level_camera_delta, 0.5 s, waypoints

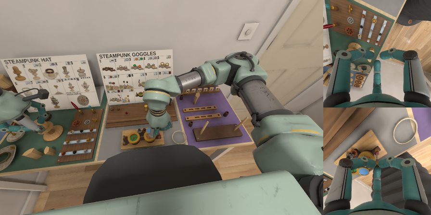R -12 486 249, 0 100 0, 51 0 -86, 7, tips 0 -12 132, 10 6 132, -10 6 132. L -412 353 191, -1 100 0, 85 1 -53, 16, tips 0 15 133, 14 -8 133, -14 -8 133. Base. Head -8 52. Camera 1387, 0 79 61, 100 0 0

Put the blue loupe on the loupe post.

R500520500500500500493t500507495i492495495m509494493 L500500500500500500499t500499500i500500500m500500500 B500500500
